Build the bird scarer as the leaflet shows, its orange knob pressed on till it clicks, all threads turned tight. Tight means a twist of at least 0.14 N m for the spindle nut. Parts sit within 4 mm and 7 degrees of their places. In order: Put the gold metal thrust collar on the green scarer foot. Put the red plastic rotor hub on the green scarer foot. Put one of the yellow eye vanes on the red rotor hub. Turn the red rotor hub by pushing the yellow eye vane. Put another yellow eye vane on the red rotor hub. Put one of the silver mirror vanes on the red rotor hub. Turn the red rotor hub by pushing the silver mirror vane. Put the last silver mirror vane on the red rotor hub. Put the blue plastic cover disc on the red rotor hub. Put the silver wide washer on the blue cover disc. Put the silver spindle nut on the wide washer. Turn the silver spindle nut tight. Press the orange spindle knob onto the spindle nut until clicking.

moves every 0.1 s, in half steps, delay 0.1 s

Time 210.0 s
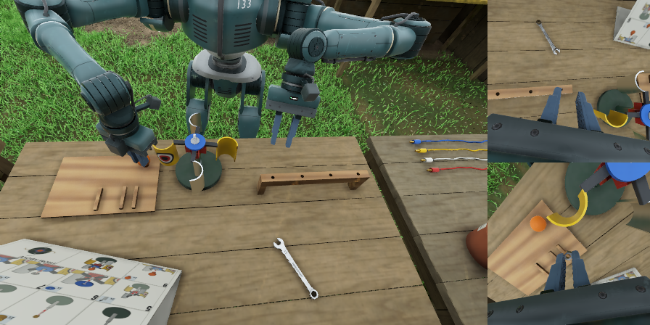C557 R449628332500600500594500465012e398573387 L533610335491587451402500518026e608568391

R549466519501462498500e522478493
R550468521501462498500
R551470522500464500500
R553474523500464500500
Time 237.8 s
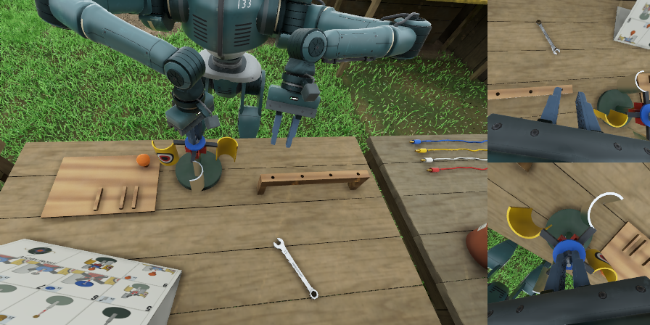C557 R480625348500600501434500425012e413562382 L533610335491587451402500518026e608568391

R497498501502612501500
R497498501501612503500
R499498502499610502500
R499498502500610500500e510474507
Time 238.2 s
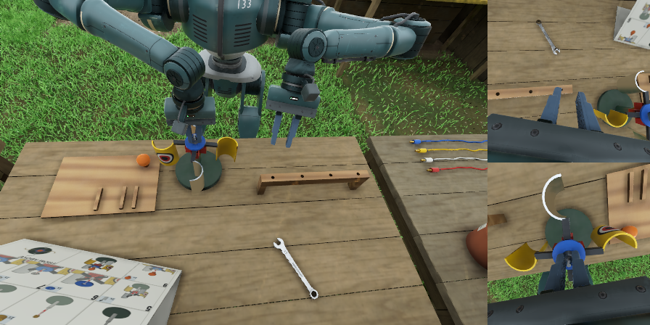C557 R480625348500600501400500496012e415558383 L533610335491587451402500518026e608568391

R499498502500610500500
R500498500500610500500
R500498500500612500500
R500498500500612500500
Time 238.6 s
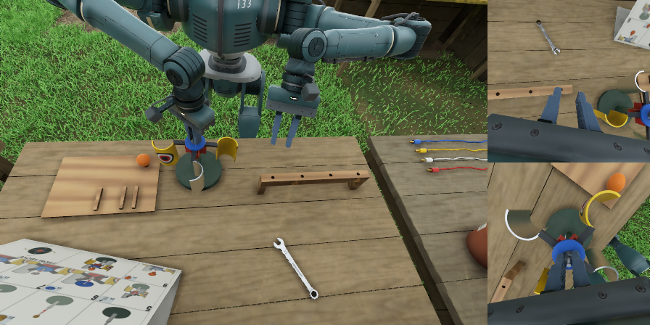C557 R480625348499600501428499569012e417553385 L533610335491587451402500518026e608568391

R500498500500610500500e517470511
R501496498500602500500
R501496498500566500500
R501496498500526500500
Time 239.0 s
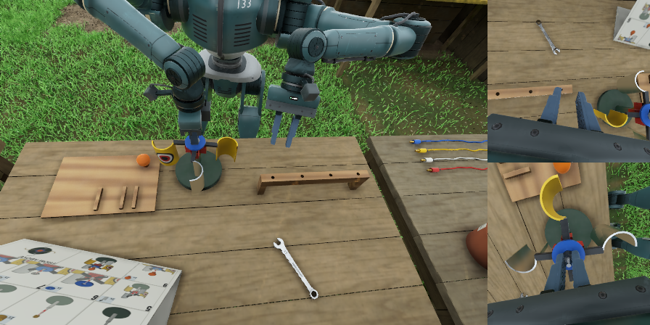C557 R480626349499600501498499600012e420548387 L533610335491587451402500518026e608568391

hold
hold
hold
R501496498500498500510
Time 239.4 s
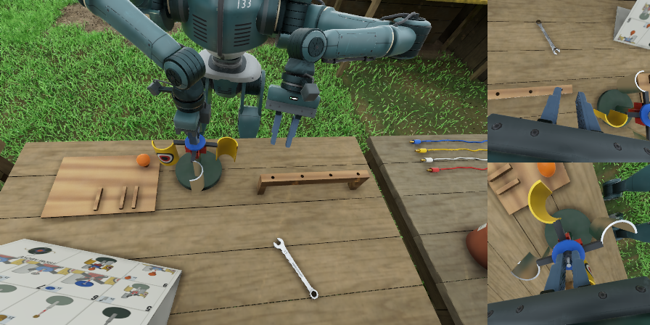C557 R480626349499600501510499599012e420547387 L533610335491587451402500518026e608568391

hold
hold
hold
R500502500500476500500
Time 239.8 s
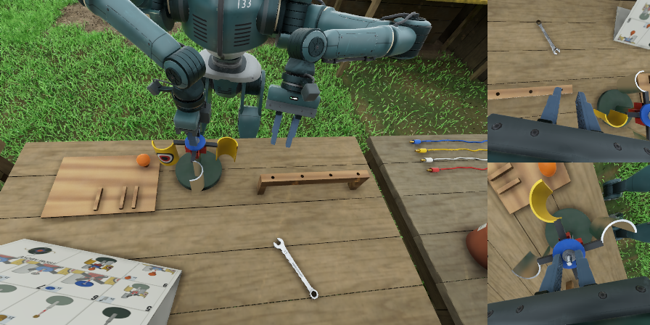C557 R480625348499600501509499600022e420547387 L533610335491587451402500518026e608568391

R500502500500434500500
R499502502500402500500
R499502502500390500500
R500500500500388500500
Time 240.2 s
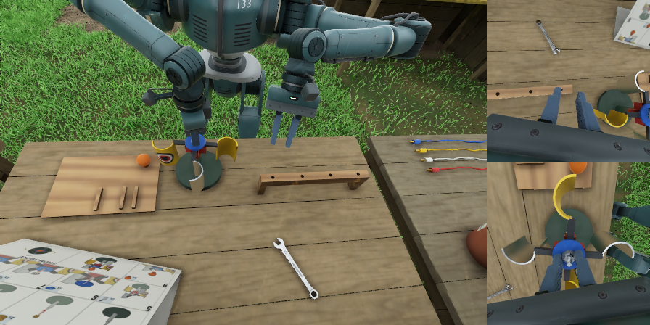C557 R480625349499600501459499591022e419550386 L533610335491587451402500518026e608568391

R500500500500390500500
R500500500500390500500
R499500502500390500500
R500502500500390500500
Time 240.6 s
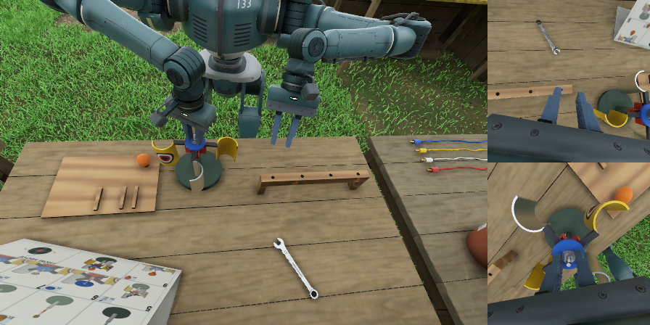C557 R480625348499600501406499534022e416555384 L533610335491587451402500518026e608568391

R500502500500390500500e493516496
R500500500500390500500
R500500500500390500500
R500502500500390500500
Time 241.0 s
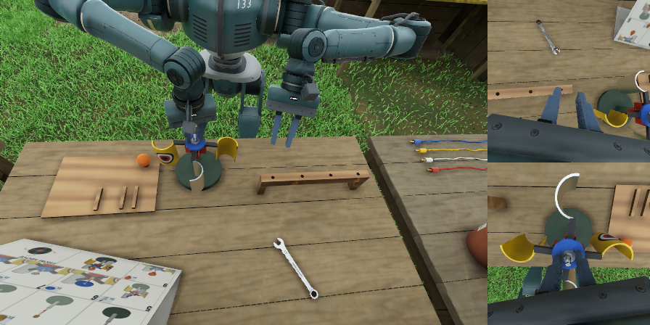C557 R480625349499600501410500456022e414559383 L533610335491587451402500518026e608568391

R500500500500388500500
R500500500500388500500
R499500502502390501500e497514496
R500500500502390501500
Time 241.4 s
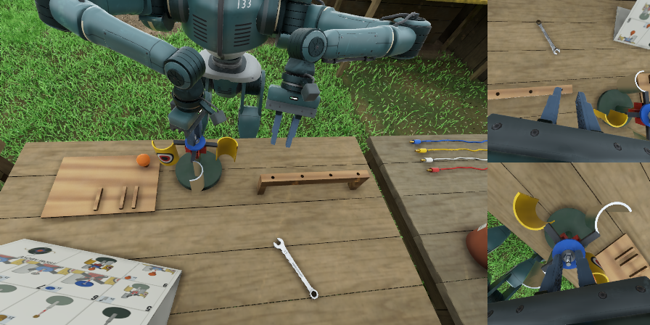C557 R480625348499600500470500405022e413564382 L533610335491587451402500518026e608568391

R500500500501390498500
R500502500501390498500
R500500500500390500500e499512497
R502500501500390500500
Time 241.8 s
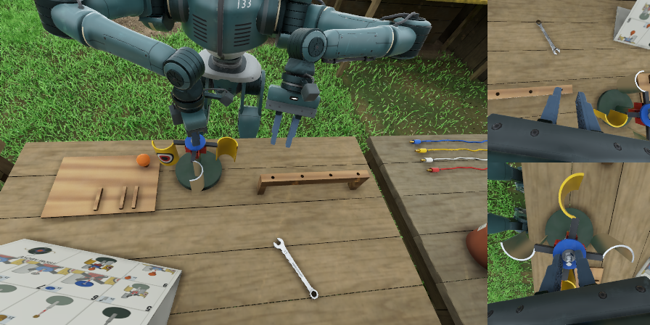C557 R480625348499600501548501412022e412567381 L533610335491587451402500518026e608568391

R500500500500390500500
R500500500500390500500
R500502500500388500500e498508499
R500500500500388500500
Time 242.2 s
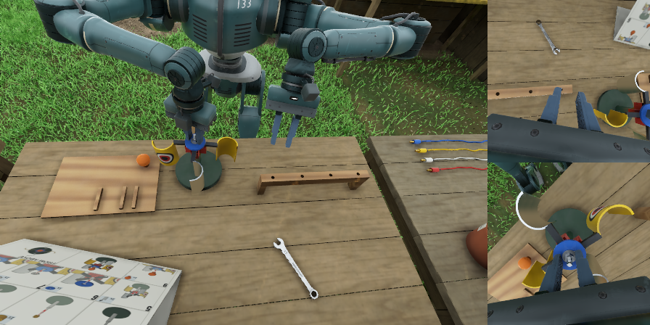C557 R480625348499600501596501473022e412570381 L533610335491587451402500518026e608568391

R500500500500390500500
R500500500502414501500
R499502502502456501500
R500500500
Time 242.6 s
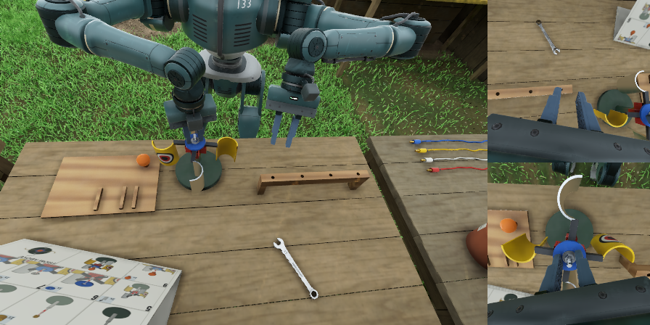C557 R480625348499600501591501540022e412572380 L533610335491587451402500518026e608568391

hold
R500500500500500500478
hold
hold
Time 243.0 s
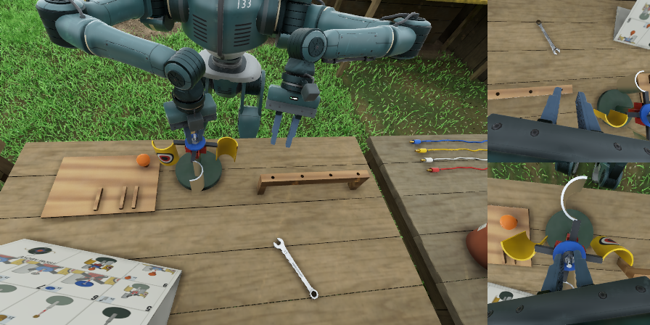C557 R480625349499600501591500542014e412572380 L533610335491587451402500518026e608568391

hold
hold
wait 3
R498500499500546500500
R498500499500590500500
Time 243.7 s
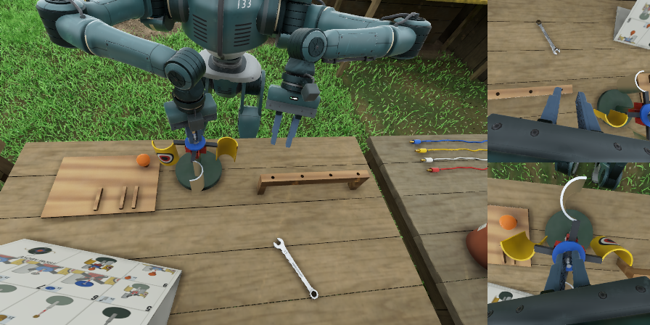C557 R480625349499600501592500539012e412572380 L533610335491587451402500518026e608568391

R498500499499610502500e501484503
R498500499499612502500
R498500499499612502500
R498498499499612502500
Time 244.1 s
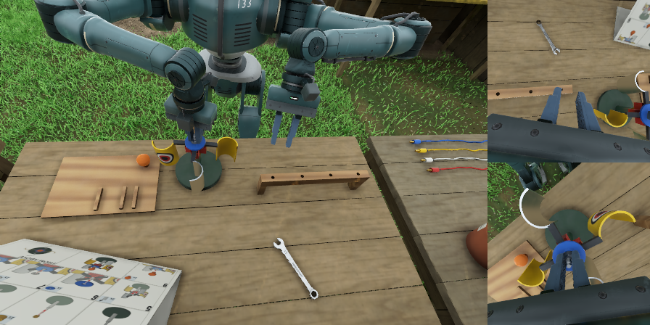C557 R480625349500600501593501463012e412570381 L533610335491587451402500518026e608568391

R496498498499610502500e503482504
R496498498499610502500
R496498500499612502500
R496498500499612502500
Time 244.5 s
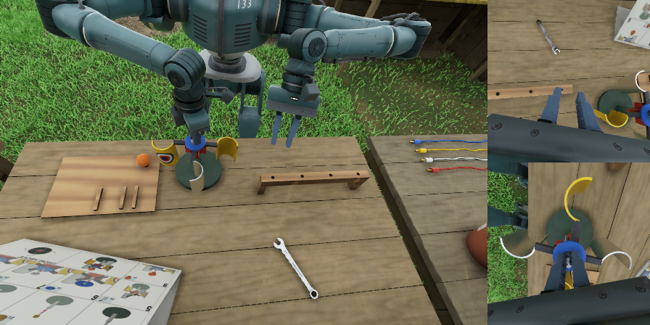C557 R481626349500600501539501408012e413567381 L533610335491587451402500518026e608568391

R496498500499612502500
R496498500501612503500e504478505
R496498500501612503500
R495498502501612503500
